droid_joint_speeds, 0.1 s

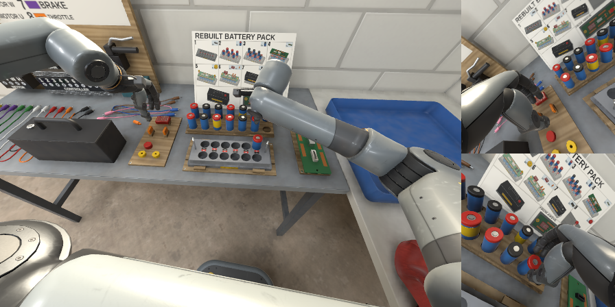R joints 63 35 -59 99 39 -82 65, 636 -3 89, -1 -1 -100, 100 9 -1, 37, tips 16 20 124, 26 73 125, 6 74 125, -13 40 67. L joints 57 109 -53 115 -92 55 -144, 514 325 163, 0 0 -100, -100 -9 0, 38, tips 17 -19 124, 26 -73 125, 6 -74 124, -13 -41 67. Torso joints 547. Base. Head 9 52. Camera 125 12 496, 61 10 -78, 16 -99 0

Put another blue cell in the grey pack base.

[-0.03, 0.00, -0.02, 0.01, -0.03, 0.02, 0.01, 0.62, 0.000, 0.000, 0.000, 0.000, 0.000, 0.000, 0.000, 0.000, 0.000, 0.000, 0.000, 0.000, 0.00, 0.00, 0.00, 0.00, 0.00, 0.00, 0.00, 0.60, 0.000, 0.000, 0.000, 0.000, 0.000, 0.000, 0.000, 0.000, 0.000, 0.000, 0.000, 0.000, 0.000, 0.000, 0.000, 0.00, 0.00, 0.00]
